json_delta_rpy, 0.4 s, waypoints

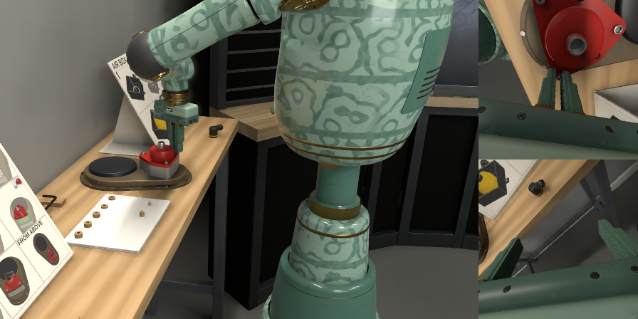R 323 -307 954, 73 29 -62, 4 -92 -39, 110. L 417 94 933, -1 0 -100, 100 -1 -1, 9. Base. Camera -426 1113 1422, 50 -79 -37, -84 -55 4

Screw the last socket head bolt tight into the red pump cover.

{"right": {"position": {"x": 0.4, "y": 0.7, "z": 0.1}}, "left": {"position": {"x": 1.1, "y": 3.5, "z": -1.4}, "rotation": {"roll": 0.1, "pitch": -0.1, "yaw": -49.6}, "grip": 0.00}, "base": {"forward": 0.1, "left": 0.1, "turn_left": 0.0}}
